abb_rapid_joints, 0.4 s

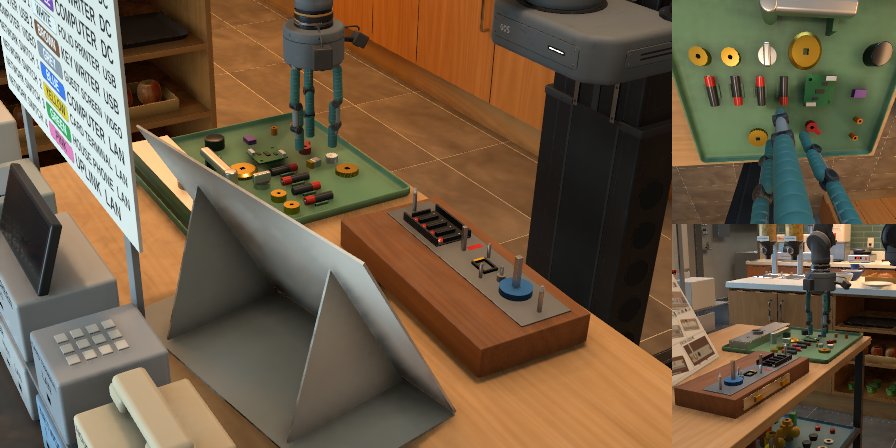R joints 20 -9 37 131 -4 13 -58, 484 -113 880, 0 0 -100, 68 -73 0, 49. Torso joints 813. Camera 1228 1229 1567, -44 -75 -49, -86 50 1
MoveAbsJ [20.5,-8.7,37.3,131.2,-3.5,13.2,-58.0], vmax, fine, tool0;
g_MoveTo 49.5;
Set_torso [812.9];

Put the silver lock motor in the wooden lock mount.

MoveAbsJ [20.4,-8.5,41.4,130.9,-2.9,8.6,-56.6], vmax, fine, tool0;
